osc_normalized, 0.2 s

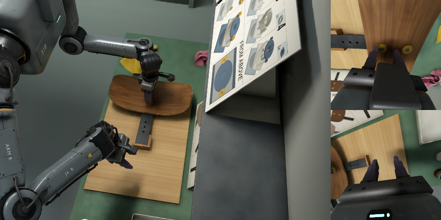R 355 -187 187, 40 11 -91, -6 -99 -14, 44. L 366 173 109, 0 1 -100, 13 99 1, 45. Base. Camera 516 -752 1349, -5 57 -82, 99 15 5

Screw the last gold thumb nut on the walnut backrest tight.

[0.000, 0.000, 0.000, 0.000, 0.000, 0.000, 0.07, 0.003, -0.054, -0.073, 0.000, 0.000, 0.000, 0.03, 0.000, 0.000, 0.000]
